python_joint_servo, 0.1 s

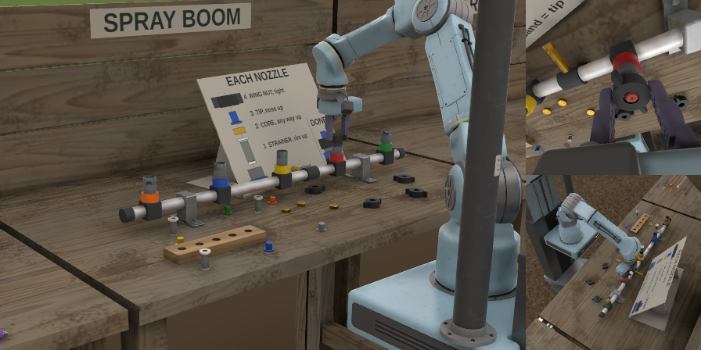R joints 38 40 37 84 -48 76 -8, 605 -154 950, -1 -1 -100, -16 -99 1, 34. Torso joints 450. Base. Camera -745 1193 1375, 74 -62 -27, -64 -77 1
arm.servo_j([0.662, 0.703, 0.651, 1.469, -0.837, 1.334, -0.137])
arm.gripper.move(0.034)
torso.move(0.450)
base.move(0.000, 0.000, 0.000)

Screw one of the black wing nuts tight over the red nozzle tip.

arm.servo_j([0.661, 0.709, 0.648, 1.460, -0.837, 1.338, -0.141])
arm.gripper.move(0.024)
